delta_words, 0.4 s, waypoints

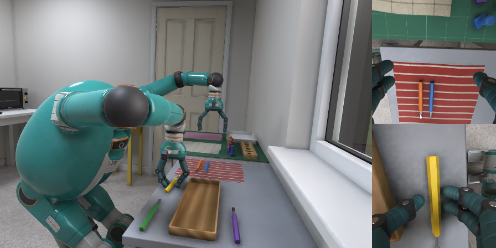R -33 319 781, 0 100 -1, -96 0 26, 24, tips 0 -21 145, 12 20 146, -12 20 146. L 139 184 1158, -1 100 0, 98 1 -19, 105, tips 0 61 145, 12 -60 146, -12 -61 146. Base. Camera 335, 1 14 99, 100 -5 0

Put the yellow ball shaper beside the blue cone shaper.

R right 0 tipaway 0 close 14t500507500i500492500m500493500 L right 0 open 1t500500500i500500500m500500500 B500500500
